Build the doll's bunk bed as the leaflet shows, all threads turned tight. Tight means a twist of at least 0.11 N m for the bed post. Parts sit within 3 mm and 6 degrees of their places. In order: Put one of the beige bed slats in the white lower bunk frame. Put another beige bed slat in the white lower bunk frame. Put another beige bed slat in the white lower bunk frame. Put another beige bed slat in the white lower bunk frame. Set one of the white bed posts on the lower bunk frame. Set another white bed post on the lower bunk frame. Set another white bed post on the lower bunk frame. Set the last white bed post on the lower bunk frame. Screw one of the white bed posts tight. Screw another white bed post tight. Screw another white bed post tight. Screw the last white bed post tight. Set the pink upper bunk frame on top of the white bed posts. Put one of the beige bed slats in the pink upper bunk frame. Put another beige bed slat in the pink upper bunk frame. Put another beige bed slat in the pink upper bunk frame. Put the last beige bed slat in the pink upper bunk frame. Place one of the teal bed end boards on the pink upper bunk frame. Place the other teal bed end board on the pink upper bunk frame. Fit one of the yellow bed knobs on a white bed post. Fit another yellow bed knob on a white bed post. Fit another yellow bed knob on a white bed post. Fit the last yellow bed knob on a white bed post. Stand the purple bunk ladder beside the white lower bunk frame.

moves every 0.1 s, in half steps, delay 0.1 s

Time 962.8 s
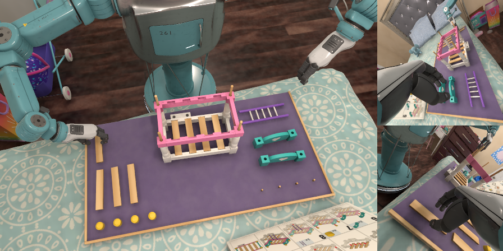C563 R411706339500600500598500521034t515522624i524571625m506571625e361641393 L584654369500600500576500565025t516473624i524433625m506433626e616629449

hold
R500502500
R500514500
R500528500t500503500i500497500m500497500
R500534500t500505500i500495500m500495500
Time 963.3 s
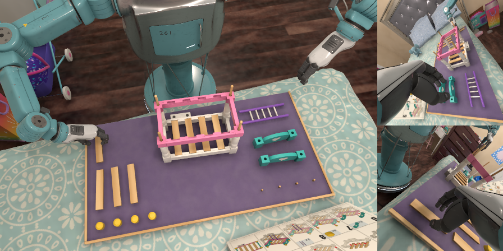C563 R411708339500600500598500522034t515522624i524571625m506571625e361642392 L584654369500600500576500565025t516473624i524433625m506433626e616629449

R500530500i500495500m500495500
R502518500t500504500i500495500m500495500
Rt500503500
R500502500t500502500
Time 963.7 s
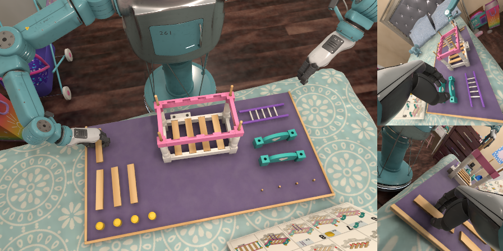C563 R411713339500600500598500521023t515527624i524565626m506565625e362643392 L584654369500600500576500565025t516473624i524433625m506433626e616629449

Rt500506499i499496499m500497499
Rt501511497i499494498m500495498
hold
Rt501512497i499494499m500494498
hold
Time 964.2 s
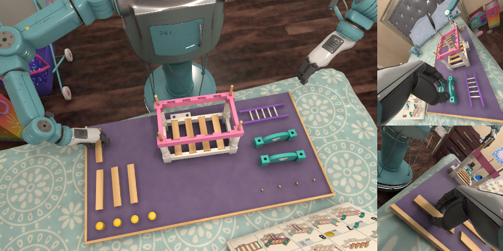C563 R411713339500600500598500521020t515529624i524563625m506563625e361643392 L584654369500600500576500565025t516473624i524433625m506433626e616629449

hold
Rm500495498
hold
R500500500
R500498500
R500492500
R500484500
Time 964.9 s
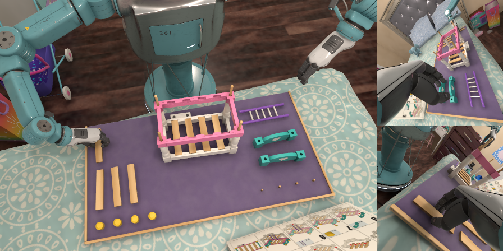C563 R411713339500600500598500521020t515529624i524563626m507563625e361643392 L584654369500600500576500565025t516473624i524433625m506433626e616629449

R500468500
R500448500
R500416498
R500388500e492466510
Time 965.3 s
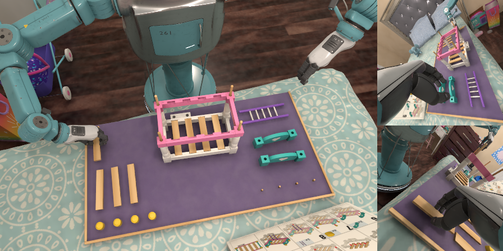C563 R411704339500600500598500521020t515529624i524563626m507563625e360640394 L584654369500600500576500565025t516473624i524433625m506433626e616629449

R500372500e494462509
R500368500e500464500
R500366500
R502368500
